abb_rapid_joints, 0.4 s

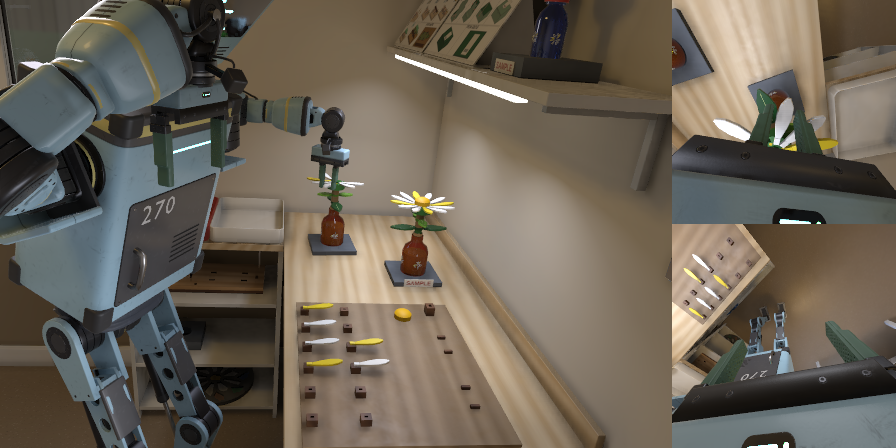R joints 128 46 -65 119 127 -116 85, 303 -206 519, 0 0 -100, 0 -100 0, 110. L joints 106 123 -93 105 89 -89 -108, 156 668 242, -1 0 -100, -100 0 1, 29. Torso joints 485. Base. Camera 760 -807 733, -33 87 -36, 92 38 7
T_ROB_R: MoveAbsJ [128.4,45.8,-65.0,118.5,127.4,-115.7,85.3], vmax, fine, tool0;
T_ROB_R: g_MoveTo 110.0;
T_ROB_L: MoveAbsJ [106.5,122.9,-93.3,105.3,88.8,-88.9,-107.8], vmax, fine, tool0;
T_ROB_L: g_MoveTo 29.2;
Set_torso [485.1];
Set_base [0.0,0.0,0.0];

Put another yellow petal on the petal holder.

T_ROB_R: MoveAbsJ [128.5,45.8,-65.0,118.5,127.5,-115.8,85.3], vmax, fine, tool0;
T_ROB_L: MoveAbsJ [106.8,123.1,-91.6,105.6,89.1,-90.7,-107.8], vmax, fine, tool0;
T_ROB_L: g_MoveTo 34.3;
Set_base [0.0,-0.1,0.0];
